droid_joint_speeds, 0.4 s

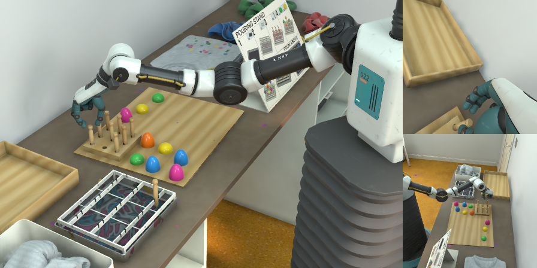R joints 49 34 55 23 -68 2, 604 -560 119, 0 1 -100, 93 -36 0, 24, tips 15 27 124, 24 66 126, 7 67 126, -10 40 66, -22 39 59. Torso joints 340. Base. Camera 921 855 1025, -36 -75 -56, -90 43 0

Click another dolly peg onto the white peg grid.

[0.07, -0.03, -0.41, 0.00, 0.31, -0.12, 0.74, 0.000, 0.000, 0.000, 0.000, 0.000, 0.000, 0.000, 0.000, 0.000, 0.000, 0.000, 0.000, 0.000, 0.000, 0.000, 0.000, 0.000, 0.000, 0.000]
